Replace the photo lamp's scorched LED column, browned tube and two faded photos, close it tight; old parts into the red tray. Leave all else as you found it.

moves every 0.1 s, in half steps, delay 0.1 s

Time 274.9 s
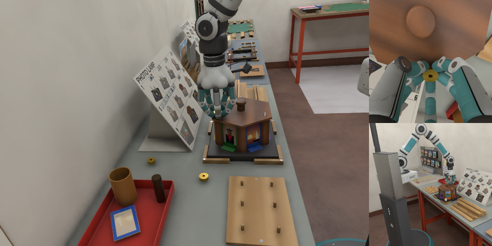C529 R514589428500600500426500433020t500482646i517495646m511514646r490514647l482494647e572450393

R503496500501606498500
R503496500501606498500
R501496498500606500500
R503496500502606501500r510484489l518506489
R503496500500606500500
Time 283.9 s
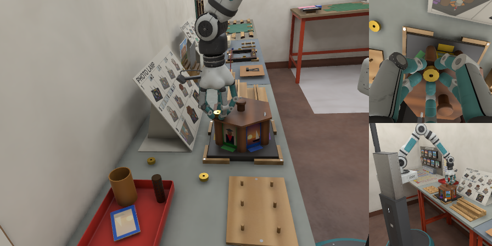C529 R514589428501600500576499565031t500476646i523493646m514519646r487519646l477492647e572450393

R503498500499394502500
R503498500500396500500
R503498500500396500500
R503498500500394500500
R503498500500394500500
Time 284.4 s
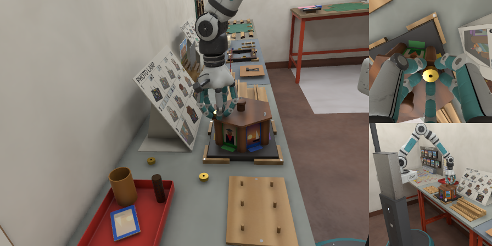C529 R514589428500600500487500599032t500476647i523493646m514519647r486519646l477493647e572450393

R503498500500394500500t500499500
R503498500498394499500
R503498500498396499500
R500500500500396500500
R500500500499394502500
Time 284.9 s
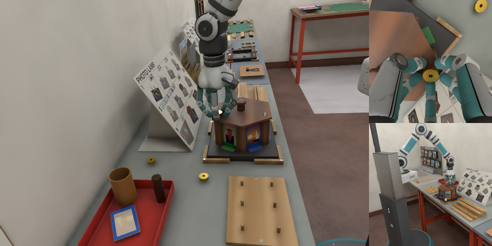C529 R514589428501600500410501544032t500475647i523493646m514519647r486519646l477493647e572450393

R503498500499394502500
R503498500500394500500
R503498500500394500500
R503498500500396500500
R503498500500396500500
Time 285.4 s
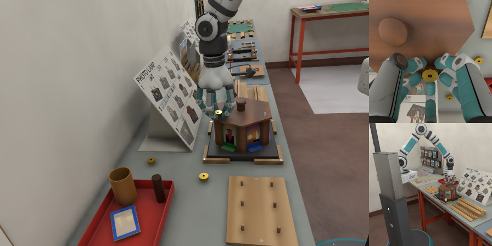C529 R514589428500600500415500448032t500475647i523493646m514519647r486519646l477493647e572450393

R501498498500394500500
R501498498500394500500
R503498500499394502500
R503498500499394502500
R502498501500396500500t500501500l501500500
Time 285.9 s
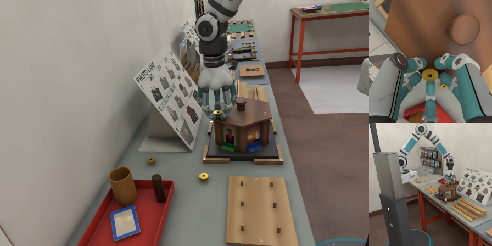C529 R514589428500600500497500400032t500475647i523493646m514519647r486519646l477493647e572450393

R503498500500396500500t500505500i496501500m497497500r502497500l505501500
R503498500500396500500t500508500i493502500m495494500r504494500l505502500
R503498500500422500500t500506500i490503500m497496500l506502500
R503498500500464500500t500506500i495501500m497495500l506502500
Rt500503499i498500499m499497499r501498499l503501499
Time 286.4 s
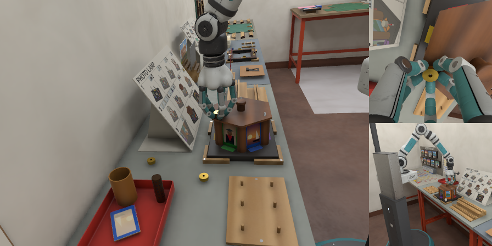C529 R514589428501600500572500431023t500481648i519494648m511516647r488516647l481494648e572450393

Rt500508496i491502494m495492495r506493495l510503494
Rt500512492i484504490m491487490r510487490l516505489
R503498500500528500500t500510494i487504493m492489493r509490493l514505492
R503498500500570500500l513504493
R503496500502596501500i488503493m492491494l513503493
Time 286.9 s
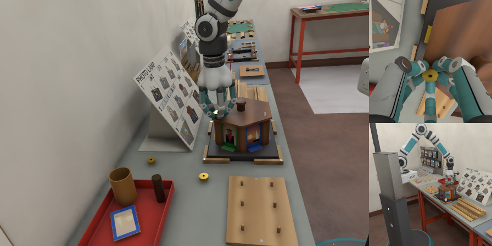C529 R514589428501600500561500421020t500482647i518495646m511514646r489515646l482495647e572450393

R503496500502604501500t500510495i487503493m491490493l514503493
R503498500500606500500t500512494i484504491m489488491r509487492l517503491
R503498500500606500500t500514493i483505490m488486490r510486490l518504490
R503496500500606500500
R501496498500606500500t500513493r511486490
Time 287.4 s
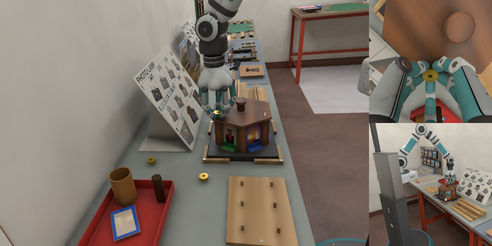C529 R514589428500600500469500405020t500482647i518495646m510514646r489514646l482495647e572450393

R503498500500606500500i483504490l519503489
R503496500500606500500
R503496500500606500500
R503498500500606500500
R503496500500604500500
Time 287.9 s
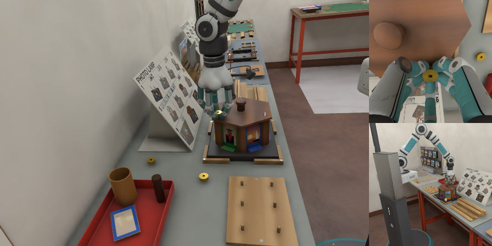C529 R514589428500600500403500475020t500482647i518495646m510514646r489514646l482495646e572450393

R503496500501604498500
R503498500501606498500
R503496500500606500500
R503496500502606501500
R503498500502606501500
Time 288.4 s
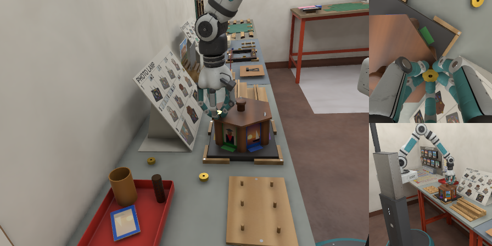C529 R514589428500600500426500567020t500482647i518495646m511514646r489514646l482495646e572450393

R503496500500606500500m488487490l519502490
R503496500500606500500
R501498498500606500500
R501496498500604500500
R503496500500604500500
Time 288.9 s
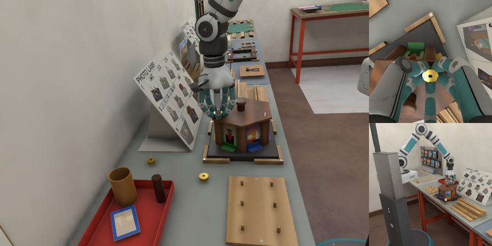C529 R514589428500600500525500597020t500482647i518495646m510514646r489514646l482494647e572450393

R501498498500606500500
R501496498500606500500i483503490m488488490r512487490
R501496498500606500500t500508496i490501495m493493495r507493495l511501495
R501498498503606500500t500501500i499500500m499499500r501499500l501500500
R501498498503606500500t500499500i501500500m501500500r499500500l499500500
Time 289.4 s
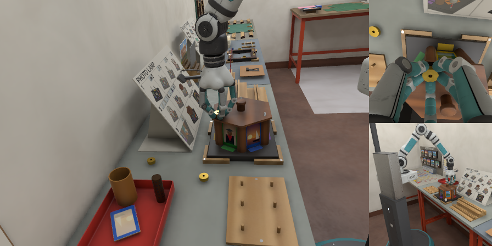C529 R514589428500600500591500541020t500482647i518495646m511515646r489515646l482494647e572450393

R503498500500606500500t500499500r499500500
R503498500500580500500t500499499i500500499m500500499r499500499l499499499
R503498500500500500500t500499499i501500499m499501499
R501498498500428500500t500496499i504499499m501504499r497504499l496497499
R503498500500398500500t500495500i505498500m502505500r497504500l496498500
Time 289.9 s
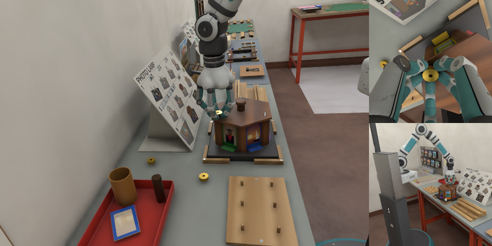C529 R514589428501600500600499495024t500479646i520495646m512516646r488516646l480494646e572450393

R503498500499394502500t500496500m502504500l497499500
R503498500499394502500i501499501m501502501r499502501
R503498500500394500500
R503498500500394500500
R503498500500396500500
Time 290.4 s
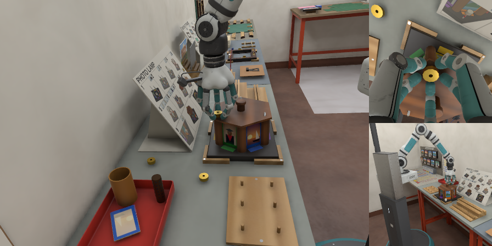C529 R514589428500600500558500581034t500475646i524493647m514520647r485520647l477493646e572450393

R503498500500396500500
R501498498500394500500
R502498501498394499500
R502498501498394499500
R503498500499394502500
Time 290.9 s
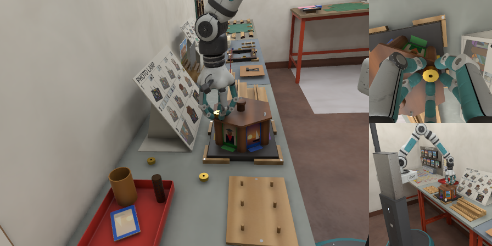C529 R514589428501600500464500593034t500475646i524493647m514520647r485520647l477493646e572450393

R503498500499394502500
R503498500500396500500
R501498498500396500500
R501498498500394500500
R503498500500394500500
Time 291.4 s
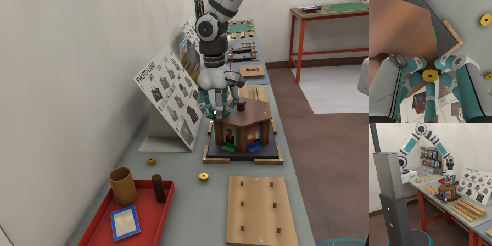C529 R514589428500600500402500521034t500475646i524493647m514520647r485520647l477493646e572450393

R503498500500394500500
R503498500500396500500
R502498501500396500500
R502498501500394500500
R503498500500394500500
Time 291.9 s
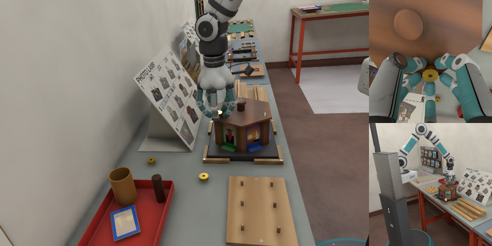C529 R514589428500600500429500430034t500475646i524493647m514520647r485520647l477493646e572450393

R503498500500394500500
R501498498500394500500
R501500498500396500500
R503500500500396500500t500501500i499500500m499498500r501499500l501500500
R503498500498394499500t500504500i495501500m497495500r503496500l504501500
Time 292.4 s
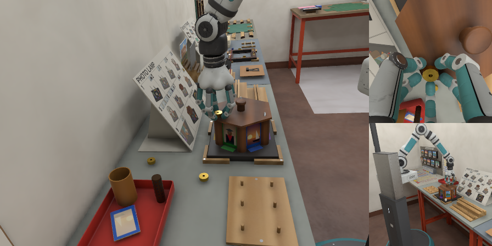C529 R514589428500600500520500402034t500475646i524493647m514520647r485520647l477493646e572450393

R503498500497396500500t500508500i492502500r505493500l507502500
R503498500499430502500t500510500i495501500m497495500r503496500l507502500
Rt500505500i499500500m497495500r503496500
R501498498500496500500t500502499i496500498m498497498r503497498l503501498
Rt500506496i488503494m494491494r507491494l509503494
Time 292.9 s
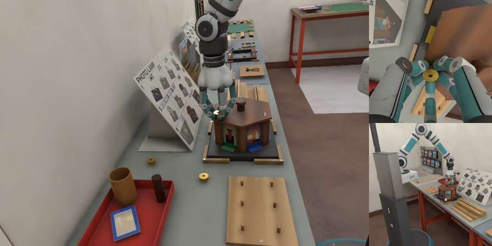C529 R514589428500600500573500431022t500481648i520494647m511515648r488516648l482494647e572450393

R503500500500502500500t500511493i482506490m490486490r511486490l516505491
R503498500502536501500t500513492i481506489m489485489r512485489l517506490
R503498500502578501500
R503498500500600500500l517504490
R503496500500604500500
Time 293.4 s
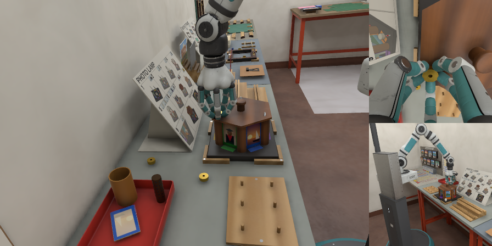C529 R514590428500600500542500409020t500482646i518494646m511514646r489514646l482495646e572450393

R503496500500606500500m489487490l517503490
R503498500500606500500
R503498500500606500500
R503496500500606500500
R503496500500606500500
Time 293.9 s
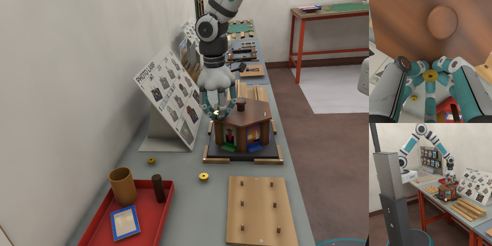C529 R514590428500600500447500415020t500482646i518494646m511514646r489514646l483495646e572450393

R503498500500604500500
R503496500501604498500
R503496500501606498500i483507490m488487490l517502491
R503498500500606500500
R503498500500606500500
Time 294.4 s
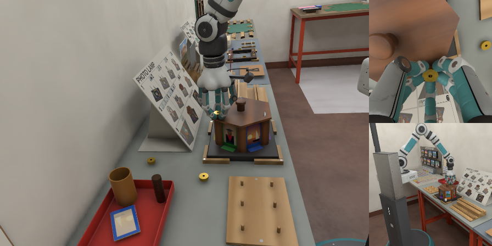C529 R514590428501600500400501498020t500482646i518494646m511514646r489514646l483495646e572450393

R503498500500606500500
R503498500500606500500
R503498500500606500500
R501498498501606498500r510485490l518501490
R501498498501606498500
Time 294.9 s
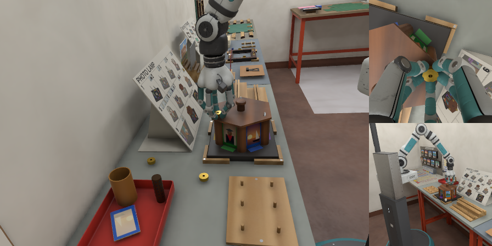C529 R514590428500600500444500583020t500482646i518494646m511514646r490514646l483495646e572450393

R503498500500606500500
R503498500500606500500
R501498498500606500500i483510489m487488490l518500490
R501498498500604500500
R501498498500576500500m485490490r507484490l519497490
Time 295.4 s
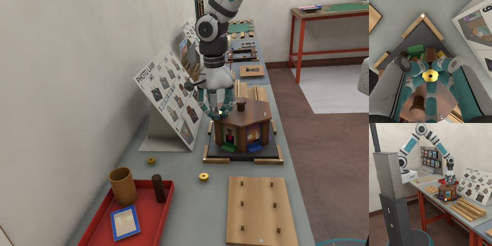C529 R514590428500600500538500593020t500482646i517493646m513512646r491515646l482496646e572450393

Ri484511489m483491490l519496490
R501498498500508500500
Ri484512490m482492490r505483490l520495490
Ri484513489m481491489r505482489l521495489
R501498498500532500500t500518489i477515483m477485483r509476483l528497483
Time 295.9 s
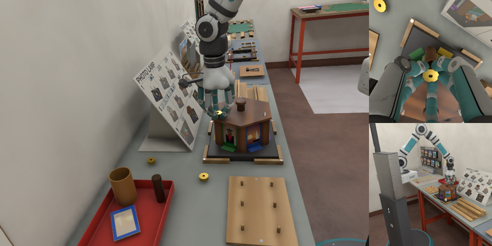C529 R514590428500600500558500581020t500482646i517493646m513512646r492516646l482496646e572450393

R501498498500576500500i476515482m476484483r510475483l529498482
R503496500501602498500m476484482r510474482l524507483
R503496500500608500500i477513483r509473482l522510484
R503496500500584500500t501518489m474485482r508471481
R506496499500544500500t501516490i480516484m472487482r505469482l526505483
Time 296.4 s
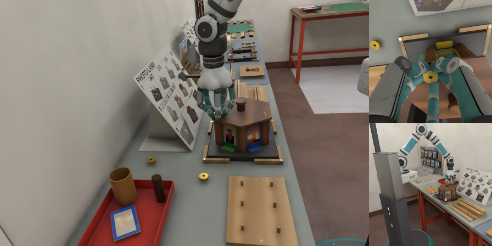C529 R514590428500600500598500522019t500484645i513492645m515509645r495519646l482494646e571450393

Rt501516490i483518485m471490483r502468481l529501482
Rt501515490i484520485m470491483r501466481l529499482
Rt501515491i485520486m470492483r500466481l530498482
Rt501509495i491512493m483493491r503480490l517501491
Rt500501499i499501499m498499499r500498499l502501499
Rt500499500i500499500m501500500r500501500l500502500
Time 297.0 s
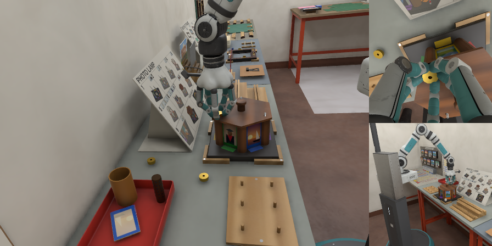C529 R514590428500600499599500511019t500484645i513491645m515508645r496519646l481495646e571450393

Ri501500500m500501500l500501500
R504498498t500500499m499501500r499500500l499500500
Rt500500499i501501499m499502499r498500499
Rt500496499i504500499m501505499r496503500l496498499
Rt500492501i510501500m502510500r492504500l494497500
Rt500492501i511501501m500512501r491502501l495497500
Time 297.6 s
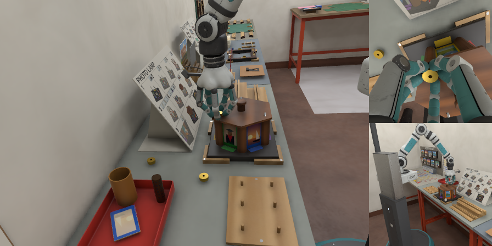C529 R514590428500600500599500510025t500481645i515489645m518510645r495521645l479495646e572450393

Rt500495502i508502502m498508502r493500501l498498501
Rt500499501r496498501
Ri501501501
Rr499499500
Rm499501500
Rr499500500
R503490500t500499500l500499500
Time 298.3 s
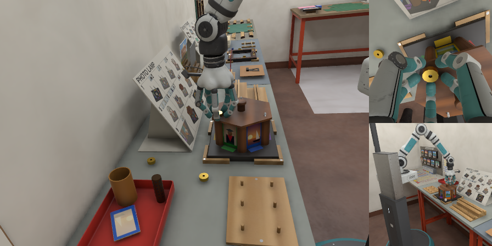C529 R514590428500600500599500510037t500474646i525491647m516521647r485522646l475492647e572450393

R503472500
R501458496500488500500
R497452488500468500500
R491462476500446500500
R484484461500428500500
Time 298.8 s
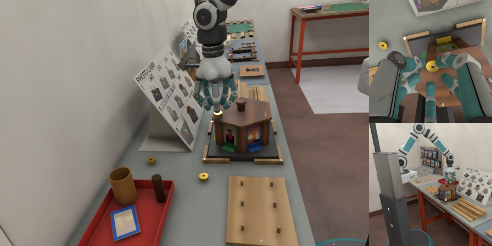C529 R513581426500600500596500527037t500473647i526491647m516522647r485522647l475491647e575447390

R482508454500418500500
R481522456500414500500
R482528457499414502500
R484528458497414500500
R484530458500414500500
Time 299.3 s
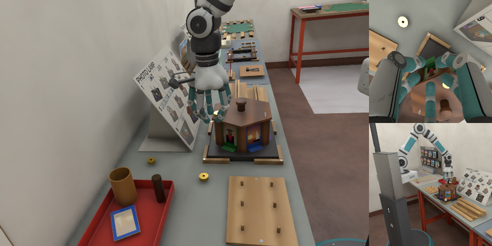C529 R508585414500600500550500587038t500473647i526491647m516522647r484522647l475491647e572447386

R484530458500414500500
R484530458499414502500
R484530458499414502500
R484530458500414500500
R484530458498412499500
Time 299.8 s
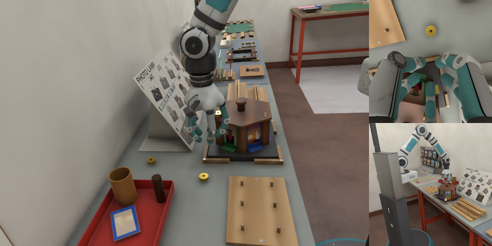C529 R503594403500600500471500596038t500473647i526491647m516522647r484522647l475491647e565452383

R484532461497412500500
R485534464499414502500
R487534468500424500500
R492532477500442500500
R497526488499462502500
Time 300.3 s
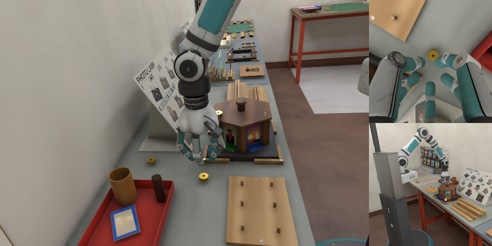C529 R498603393501600500413501549038t500473647i526491647m516522647r484522647l475491647e557458379

hold
hold
R502498501500500500500
hold
R500506500
R502522501
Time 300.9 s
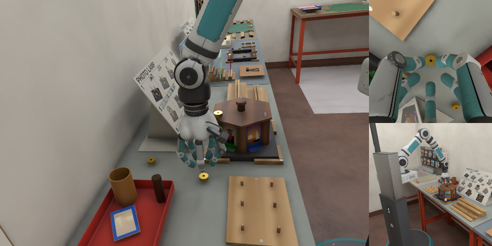C529 R498606392501600500407501538038t500473647i526491647m516522647r484522647l475491647e555460379

R502540501
R502552501
R502550501t500503500i497501500m498497500r502497500l503501500
R502536501t500506500i493502500m496494500r504495500l507503500
R503520500t500509500i491503500m494492500r506492500l510504500
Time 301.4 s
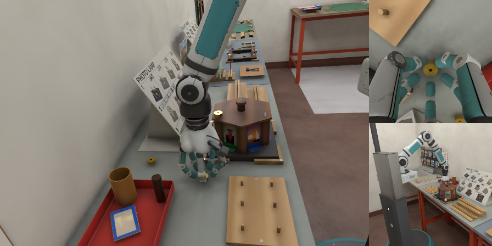C529 R498617392501600500407501538037t500473647i525492647m515521647r485521647l475492647e549467380

Rt500510500i492503500m497495500l506502500
Rt500505500m497495500l506502500
Rt500502499i496502498m497496498r502496498l504501498
Rt500506495i489504493m493490493r507490493l512503493
R503490502500496500500t500511493i483506489m489485489r511485489l517505489
